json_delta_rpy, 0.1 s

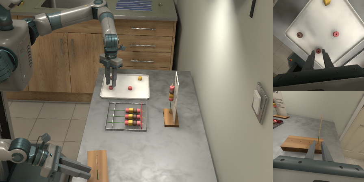R 519 -628 73, 89 8 -44, 9 -100 0, 24. L 546 107 39, -1 0 -100, 80 -60 -1, 32. Base. Camera 695 -1573 1005, 0 86 -51, 100 2 3

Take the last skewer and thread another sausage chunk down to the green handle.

{"right": {"position": {"x": 7.9, "y": 1.4, "z": -1.9}}, "left": {"position": {"x": 0.3, "y": -0.3, "z": -2.1}}}
